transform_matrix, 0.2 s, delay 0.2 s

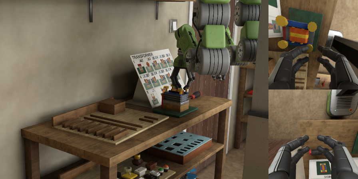R 332 -504 135, 0 0 -100, 0 100 0, 22, tips 18 -19 147, 18 19 147, -18 19 147, -18 -19 146. L 353 -117 146, -1 0 -100, -99 -14 0, 23, tips 18 19 147, 18 -20 146, -18 -20 146, -18 20 147. Base. Camera -513 1476 536, 57 -79 -22, -81 -59 2
right matrix: -1.000 0.002 -0.001 0.332 0.002 1.000 -0.001 -0.504 0.001 -0.001 -1.000 0.135; gripper: 0.022; thumb: 0.018 -0.019 0.147; index: 0.018 0.019 0.147; middle: -0.018 0.019 0.147; ring: -0.018 -0.019 0.146
left matrix: 0.138 -0.990 -0.005 0.353 -0.990 -0.138 0.003 -0.117 -0.004 0.005 -1.000 0.146; gripper: 0.023; thumb: 0.018 0.019 0.147; index: 0.018 -0.020 0.146; middle: -0.018 -0.020 0.146; ring: -0.018 0.020 0.147
base: 0.000 0.000 0.000

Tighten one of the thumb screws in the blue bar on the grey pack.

right gripper: 0.023; thumb: 0.018 -0.020 0.146; index: 0.018 0.020 0.147; ring: -0.018 -0.019 0.147
left matrix: 0.844 -0.536 0.001 0.353 -0.536 -0.844 0.003 -0.117 0.000 -0.003 -1.000 0.146; middle: -0.018 -0.020 0.147; ring: -0.018 0.019 0.147
